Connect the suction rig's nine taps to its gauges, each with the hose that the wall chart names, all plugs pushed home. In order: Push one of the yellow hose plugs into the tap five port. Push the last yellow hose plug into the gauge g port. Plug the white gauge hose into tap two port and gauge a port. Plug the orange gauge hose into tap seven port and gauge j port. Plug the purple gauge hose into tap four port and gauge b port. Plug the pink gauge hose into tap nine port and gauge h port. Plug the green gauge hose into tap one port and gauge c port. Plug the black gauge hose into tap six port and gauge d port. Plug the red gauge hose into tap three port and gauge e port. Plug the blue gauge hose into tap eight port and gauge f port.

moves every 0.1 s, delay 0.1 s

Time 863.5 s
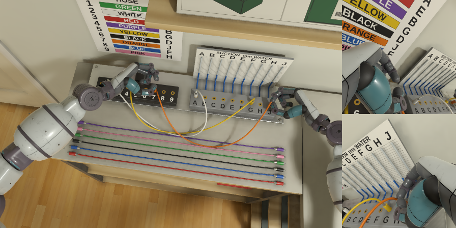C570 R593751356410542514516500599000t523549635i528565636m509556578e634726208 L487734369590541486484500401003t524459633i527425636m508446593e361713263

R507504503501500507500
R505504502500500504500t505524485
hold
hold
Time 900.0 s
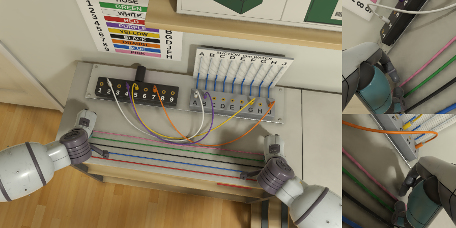C570 R596770310537593496513499599003t524541633i527575635m508554592e644696198 L415768337463593506487501401003t524459633i527425636m509446593e340683245

hold
hold
R501503500t500500501i500499500
hold
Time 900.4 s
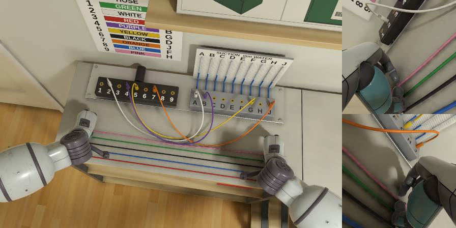C570 R596770310537593497513498599003t524541633i527575635m508554592e644696198 L415768337463593506487502401002t524458633i527425635m509446593e340683245

hold
hold
Rt500504500i500497500 Lt500497500i500504500
Rt500505500i500496500 Lt500496500i500505500
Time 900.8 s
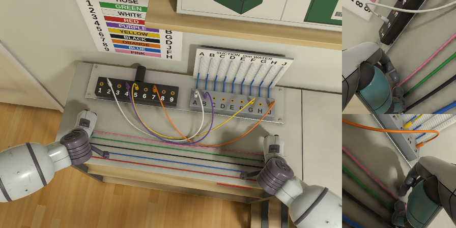C570 R596770310537593496513498599002t524542633i527574635m508554592e644696198 L415768337463593506487502401001t524458633i527426635m509446593e340683245

Ri500496500 Lt500496500
Rt500503500i500496500 Lt500497500i500505500
Rt500503500i500496501 L499502500t500497500i500505500
Rt500503500i500496501 Lt500497500
